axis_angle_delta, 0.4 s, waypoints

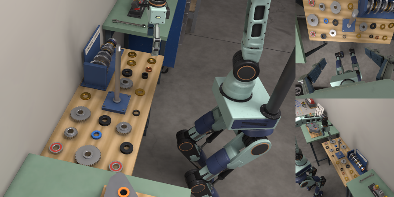R 426 -74 411, 0 0 -100, 0 -100 0, 138. Base. Camera 638 1015 1136, -15 -72 -68, -99 11 9

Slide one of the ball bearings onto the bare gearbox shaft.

position: 1.5 3.3 -0.7; rotation: -0.07 -0.79 0.61 2.3; gripper: 9.9
base: 0.0 0.0 0.0
